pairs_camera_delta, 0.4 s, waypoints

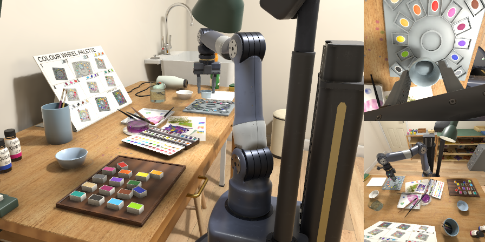R 104 -131 1373, 0 95 30, 100 -1 2, 50. Base. Camera 402, -1 -95 -32

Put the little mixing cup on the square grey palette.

position x=+22 y=+11 z=+39 rotation rx=+0.2 ry=+10.5 rz=+3.3 grip=-9 | base forward=+0 left=+0 turn_left=+0.0
